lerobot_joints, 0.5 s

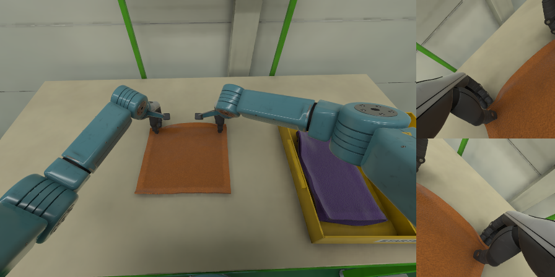R joints 74 16 -89 66 39 -60 69, 620 -89 16, -4 1 -100, 100 -7 -4, 19, tips 15 27 125, 22 60 126, 4 61 126. L joints 51 11 -39 66 18 -66 28, 634 135 16, -5 0 -100, -100 7 5, 15, tips 15 -29 125, 21 -60 126, 4 -59 126. Torso joints 306. Base. Head -5 52. Camera 142 -7 554, 62 -5 -79, -8 -100 0
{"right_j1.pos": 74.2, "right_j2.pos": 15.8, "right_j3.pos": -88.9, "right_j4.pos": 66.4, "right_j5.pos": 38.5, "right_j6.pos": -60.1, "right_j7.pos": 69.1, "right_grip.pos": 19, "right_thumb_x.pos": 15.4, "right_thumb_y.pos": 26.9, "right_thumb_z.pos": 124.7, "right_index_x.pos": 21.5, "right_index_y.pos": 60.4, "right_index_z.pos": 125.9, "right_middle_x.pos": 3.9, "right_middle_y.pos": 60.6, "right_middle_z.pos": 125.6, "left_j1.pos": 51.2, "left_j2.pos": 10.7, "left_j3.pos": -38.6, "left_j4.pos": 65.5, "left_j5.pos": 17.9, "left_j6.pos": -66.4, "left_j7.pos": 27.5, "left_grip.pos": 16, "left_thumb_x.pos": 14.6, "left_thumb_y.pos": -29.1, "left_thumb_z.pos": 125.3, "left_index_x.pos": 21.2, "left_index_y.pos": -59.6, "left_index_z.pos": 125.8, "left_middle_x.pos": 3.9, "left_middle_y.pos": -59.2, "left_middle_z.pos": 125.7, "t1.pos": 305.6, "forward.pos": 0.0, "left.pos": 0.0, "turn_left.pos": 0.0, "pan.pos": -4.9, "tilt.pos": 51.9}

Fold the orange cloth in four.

{"right_j1.pos": 74.1, "right_j2.pos": 15.9, "right_j3.pos": -88.6, "right_j4.pos": 66.6, "right_j5.pos": 40.4, "right_j6.pos": -61.1, "right_j7.pos": 67.9, "right_grip.pos": 0, "right_thumb_x.pos": 15.6, "right_thumb_y.pos": 37.0, "right_thumb_z.pos": 124.9, "right_index_x.pos": 20.7, "right_index_y.pos": 47.7, "right_index_z.pos": 124.9, "right_middle_x.pos": 3.8, "right_middle_y.pos": 49.6, "right_middle_z.pos": 125.3, "left_j1.pos": 51.2, "left_j2.pos": 10.7, "left_j3.pos": -38.6, "left_j4.pos": 65.8, "left_j5.pos": 18.6, "left_j6.pos": -68.4, "left_j7.pos": 27.2, "left_grip.pos": 0, "left_thumb_x.pos": 15.0, "left_thumb_y.pos": -33.2, "left_thumb_z.pos": 124.0, "left_index_x.pos": 21.3, "left_index_y.pos": -48.8, "left_index_z.pos": 125.3, "left_middle_x.pos": 3.8, "left_middle_y.pos": -49.4, "left_middle_z.pos": 125.3, "t1.pos": 305.2, "forward.pos": 0.0, "left.pos": 0.1, "turn_left.pos": 0.0, "pan.pos": -4.7, "tilt.pos": 51.9}
